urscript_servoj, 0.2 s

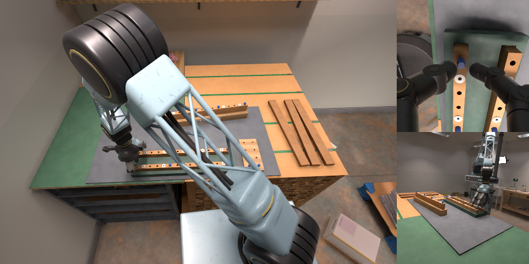R joints -51 43 -5 110 9 27 43, 489 450 103, 0 1 -100, 100 -7 0, 15, tips 0 -20 174, 30 98 174, 0 19 177, -30 97 175. Torso joints 727. Camera 14 196 938, 60 -7 -80, -11 -99 0
servoj([-0.8831, 0.7512, -0.0954, 1.9216, 0.1494, 0.4684, 0.7491])
rq_move(230)
set_thumb([0.000, -0.020, 0.174])
set_index([0.030, 0.098, 0.174])
set_middle([0.000, 0.019, 0.177])
set_ring([-0.030, 0.097, 0.175])
set_torso([0.727])

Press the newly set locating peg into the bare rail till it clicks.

servoj([-0.8657, 0.7490, -0.0979, 1.8943, 0.1440, 0.5002, 0.7366])
rq_move(225)
set_thumb([0.000, -0.022, 0.175])
set_index([0.030, 0.114, 0.165])
set_ring([-0.030, 0.113, 0.166])
